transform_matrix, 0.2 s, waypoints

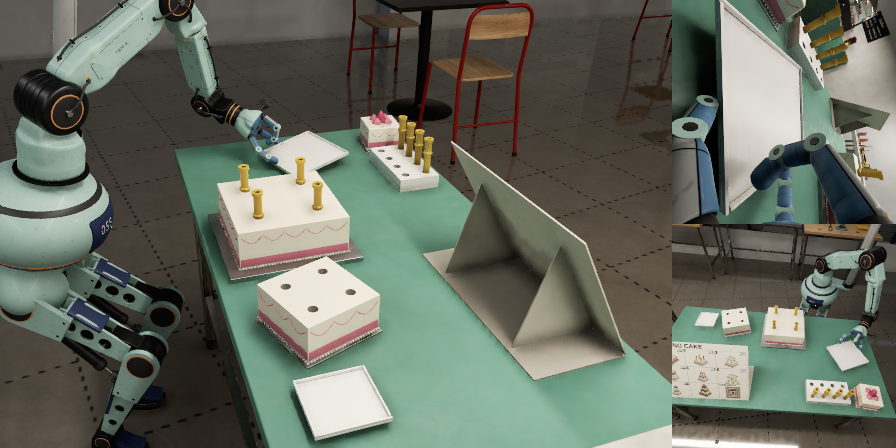R 446 333 52, 88 -24 -40, 2 -84 54, 90, tips 0 -71 147, -18 -10 95, -58 35 147. Base. Camera 617 -1393 779, -1 87 -50, 100 2 1
matrix: 0.471 0.016 0.882 0.446 0.483 -0.842 -0.243 0.333 0.738 0.540 -0.404 0.052; gripper: 0.090; thumb: 0.000 -0.071 0.147; index: -0.018 -0.010 0.095; middle: -0.058 0.035 0.147
base: 0.000 0.000 0.000

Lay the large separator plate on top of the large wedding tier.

matrix: 0.505 0.033 0.862 0.448 0.541 -0.791 -0.287 0.336 0.673 0.611 -0.418 0.060; thumb: 0.000 -0.069 0.147; middle: -0.060 0.034 0.147
